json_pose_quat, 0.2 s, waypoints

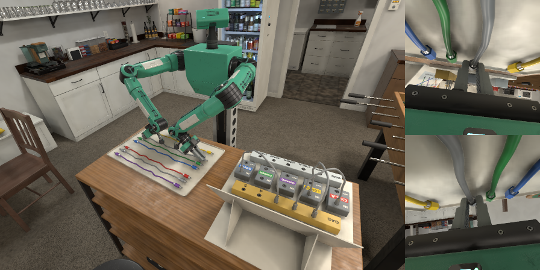R 542 -228 25, 0 -78 -62, 100 0 0, 14. L 539 219 29, 0 78 -63, -100 0 0, 14. Base. Camera 1223 726 775, -66 -48 -57, -56 83 -5
{"right": {"position": [0.542, -0.228, 0.025], "rotation": [0.307, 0.636, 0.638, -0.308], "gripper": 0.014}, "left": {"position": [0.539, 0.219, 0.029], "rotation": [0.306, -0.639, 0.636, 0.306], "gripper": 0.014}, "base": [0.000, 0.000, 0.000]}

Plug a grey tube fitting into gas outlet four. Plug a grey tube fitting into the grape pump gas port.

{"right": {"position": [0.557, -0.221, 0.059], "rotation": [0.279, 0.644, 0.657, -0.275], "gripper": 0.000}, "left": {"position": [0.531, 0.216, 0.062], "rotation": [0.268, -0.675, 0.625, 0.285], "gripper": 0.000}}
